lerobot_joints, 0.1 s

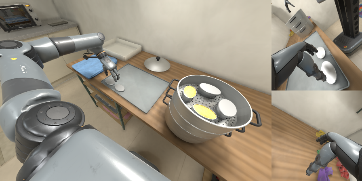R joints 81 138 -63 116 -77 71 -152, 400 -442 309, 1 0 -100, 90 -43 1, 96, tips 17 -13 122, 29 106 123, 6 107 125, -18 107 121. L joints 57 95 -65 85 141 -84 -98, 474 443 72, 0 -3 -100, 11 99 -3, 87, tips 17 5 124, 28 -98 125, 6 -98 125, -13 -40 67. Torso joints 572. Base. Camera 118 38 504, 57 32 -76, 49 -87 0
{"right_j1.pos": 80.5, "right_j2.pos": 138.4, "right_j3.pos": -63.3, "right_j4.pos": 116.2, "right_j5.pos": -76.6, "right_j6.pos": 71.0, "right_j7.pos": -151.7, "right_grip.pos": 100, "right_thumb_x.pos": 16.9, "right_thumb_y.pos": -12.7, "right_thumb_z.pos": 121.9, "right_index_x.pos": 29.1, "right_index_y.pos": 106.0, "right_index_z.pos": 123.5, "right_middle_x.pos": 5.6, "right_middle_y.pos": 107.0, "right_middle_z.pos": 124.6, "right_ring_x.pos": -18.0, "right_ring_y.pos": 106.8, "right_ring_z.pos": 121.1, "left_j1.pos": 56.9, "left_j2.pos": 95.2, "left_j3.pos": -65.0, "left_j4.pos": 85.4, "left_j5.pos": 140.6, "left_j6.pos": -84.0, "left_j7.pos": -97.9, "left_grip.pos": 90, "left_thumb_x.pos": 17.1, "left_thumb_y.pos": 5.1, "left_thumb_z.pos": 124.0, "left_index_x.pos": 28.3, "left_index_y.pos": -98.3, "left_index_z.pos": 124.9, "left_middle_x.pos": 5.6, "left_middle_y.pos": -98.0, "left_middle_z.pos": 125.0, "left_ring_x.pos": -13.1, "left_ring_y.pos": -40.3, "left_ring_z.pos": 66.7, "t1.pos": 571.9, "forward.pos": 0.0, "left.pos": 0.0, "turn_left.pos": 0.0}

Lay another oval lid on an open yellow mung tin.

{"right_j1.pos": 80.5, "right_j2.pos": 138.4, "right_j3.pos": -63.4, "right_j4.pos": 116.1, "right_j5.pos": -76.5, "right_j6.pos": 70.9, "right_j7.pos": -151.8, "right_grip.pos": 100, "right_thumb_x.pos": 16.8, "right_thumb_y.pos": -12.7, "right_thumb_z.pos": 121.9, "right_index_x.pos": 29.1, "right_index_y.pos": 105.9, "right_index_z.pos": 123.5, "right_middle_x.pos": 5.6, "right_middle_y.pos": 107.0, "right_middle_z.pos": 124.6, "right_ring_x.pos": -18.0, "right_ring_y.pos": 106.8, "right_ring_z.pos": 121.1, "left_j1.pos": 56.1, "left_j2.pos": 92.7, "left_j3.pos": -65.0, "left_j4.pos": 80.2, "left_j5.pos": 138.8, "left_j6.pos": -88.0, "left_j7.pos": -103.1, "left_grip.pos": 90, "left_thumb_x.pos": 17.2, "left_thumb_y.pos": 5.0, "left_thumb_z.pos": 124.0, "left_index_x.pos": 27.8, "left_index_y.pos": -98.5, "left_index_z.pos": 124.8, "left_middle_x.pos": 5.6, "left_middle_y.pos": -98.1, "left_middle_z.pos": 125.0, "left_ring_x.pos": -13.1, "left_ring_y.pos": -39.5, "left_ring_z.pos": 66.7, "t1.pos": 571.9, "forward.pos": 0.0, "left.pos": 0.0, "turn_left.pos": 0.0}
